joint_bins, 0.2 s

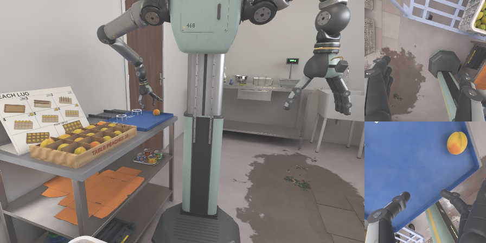R joints -50 70 -99 93 51 -9 -62, -322 -419 121, -15 14 -98, -70 68 20, 60, tips 0 -39 145, 23 102 129, 0 38 147, -23 102 130. L joints -44 131 17 120 -47 9 -125, 431 365 304, 0 0 -100, 0 -100 0, 126, tips 0 76 145, 23 -74 147, 0 -74 147, -23 -74 147. Torso joints 937. Base. Camera 1098 89 421, -95 -17 -27, -18 98 2

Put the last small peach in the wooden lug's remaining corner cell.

123 104 115 94 143 131 134 122 128 128 128 128 128 128 128 128 128 128 128 128 129 128 128 128 128 128 128 255 128 128 128 128 128 128 128 128 128 128 128 128 127 128 128 128
